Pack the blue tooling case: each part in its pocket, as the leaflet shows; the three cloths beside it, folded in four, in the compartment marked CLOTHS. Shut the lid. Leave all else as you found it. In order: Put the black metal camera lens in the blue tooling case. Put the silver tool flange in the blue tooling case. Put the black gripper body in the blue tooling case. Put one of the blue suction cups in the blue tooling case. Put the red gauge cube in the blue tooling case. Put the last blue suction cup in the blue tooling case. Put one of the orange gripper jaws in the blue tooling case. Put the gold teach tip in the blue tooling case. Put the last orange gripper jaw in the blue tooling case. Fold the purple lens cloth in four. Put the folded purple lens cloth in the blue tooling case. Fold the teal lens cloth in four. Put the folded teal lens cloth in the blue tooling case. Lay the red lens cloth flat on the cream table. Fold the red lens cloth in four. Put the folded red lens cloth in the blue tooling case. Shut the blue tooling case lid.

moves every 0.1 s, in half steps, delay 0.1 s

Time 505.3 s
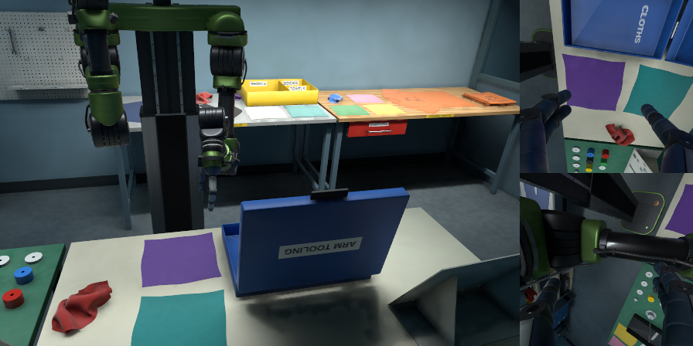C526 R372550554474585545549552430126t500425646i512574647m488574647e396595513 L464648511488599498525501403098t500558646i512443647m488443646e470654589

R494496481557458525500
R499496472559456529500
R503496463561456530500
R507498453565454532500
R514502443566454534500
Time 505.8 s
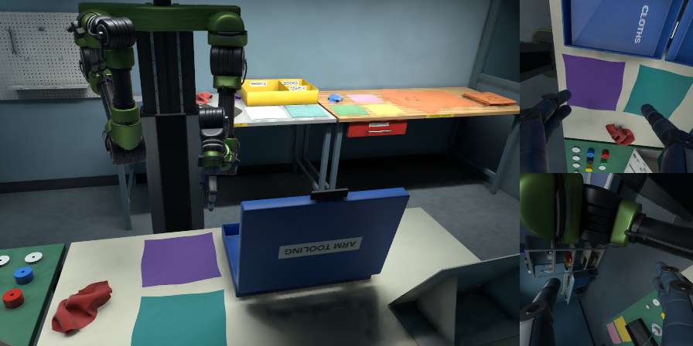C526 R371548549444553563551583476126t500425646i512574647m488574647e402615525 L464648511488599498525501403098t500558646i512443647m488443646e470654589

R525506434567452538500
R536514425569450542500
R549524419570448543500
R562538413569446546500
R576552411569446550500
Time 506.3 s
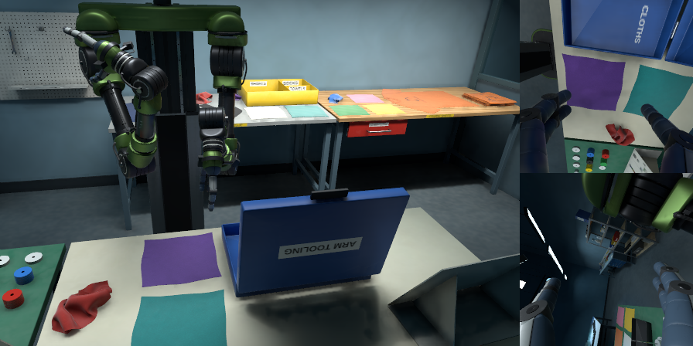C526 R377550533414501551523591536126t500425646i512574647m488574647e401635546 L464648511487599498525501403098t500558646i512443647m488443646e470654589

R589570410569446552500
R601586413569446557500
R614598416573448566500
R629604416574454583500
R640604420571464600500
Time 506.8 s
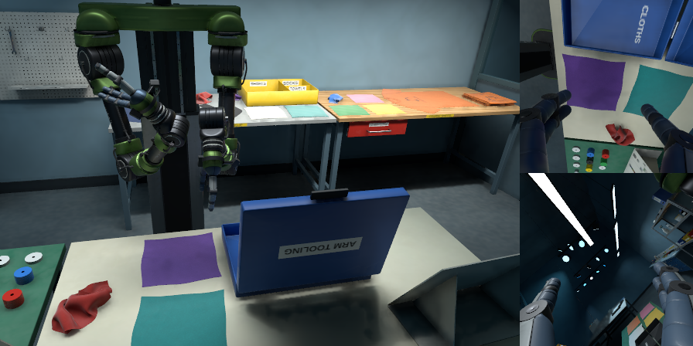C526 R398565512414448502467558575126t500425646i512574647m488574647e390651571 L464648511487599498525501403098t500558646i512443647m488443646e470654589

R644610425563472612500
R644622440552476617500
R641642457542474619500
R630658477532472617500
R615662492524470612500
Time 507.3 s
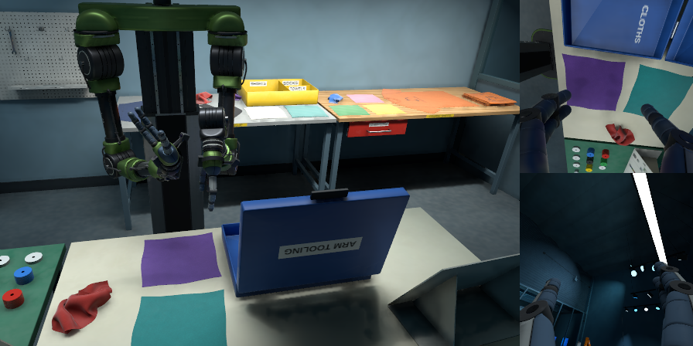C526 R430590497480411459435481574126t500425646i512574647m488574647e371658589 L464648510487599498525501403098t500558646i512443647m488443646e470654589

R596658505513472608500
R576648512501472605500
R556644517493470602500
R537644523488466595500
R518648536487462589500
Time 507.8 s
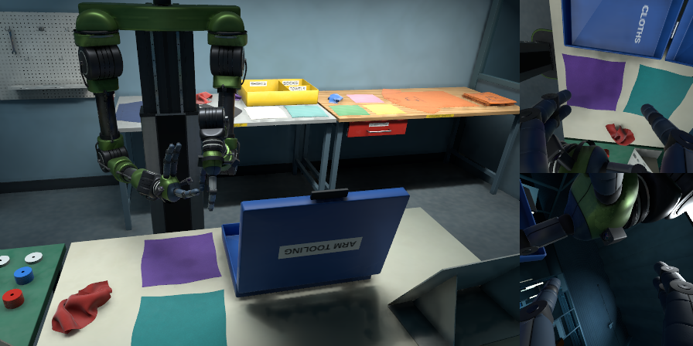C526 R451623498555428458457432560126t500425646i512574647m488574647e361658600 L464648511487599498525501403098t500558646i512443647m488443646e470654589

R501650552488458582500
R484648568488454576500
R469644582489450568500
R458634593489446564500
R454628597487442563500
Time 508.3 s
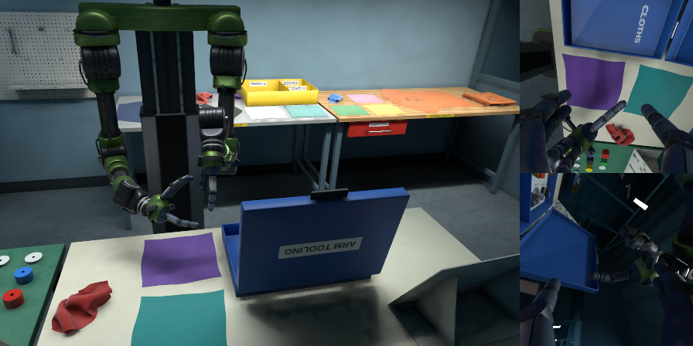C526 R449658514596474492483420557126t500425646i512574647m488574647e359658608 L464648511487599497525501403098t500558646i512443647m488443646e470654589

R464622582478438569500
R482606543469444573500
R502580495460456573500
R516552458456470568500
R521530438453478562500
